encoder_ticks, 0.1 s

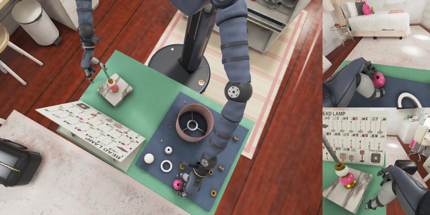R joints 67 33 -110 78 54 -7 72, 571 -48 69, -13 56 -82, 97 23 0, 59, tips 15 -4 125, 15 97 125, 6 43 75, -10 41 66, -22 39 59. L joints 51 59 -99 37 1 9 152, 565 651 40, 40 -30 -87, -60 -80 0, 37, tips 15 -11 125, 15 -83 126, 7 -43 74, -10 -40 66, -22 -39 60. Torso joints 742. Base. Camera 602 554 1081, -18 -24 -95, -80 60 0
2814,2418,799,2940,2663,1968,2867,59,15,-4,125,15,97,125,6,43,75,-10,41,66,-22,39,59,2631,2717,918,2464,2058,2146,3775,37,15,-11,125,15,-83,126,7,-43,74,-10,-40,66,-22,-39,60,742,0,0,2048

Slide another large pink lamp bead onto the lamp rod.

2813,2419,799,2940,2663,1968,2867,59,15,-4,125,15,97,125,6,43,75,-10,41,66,-21,39,59,2615,2703,934,2440,2064,2152,3765,38,15,-10,125,15,-83,126,7,-43,74,-10,-40,67,-21,-39,59,742,0,0,2048
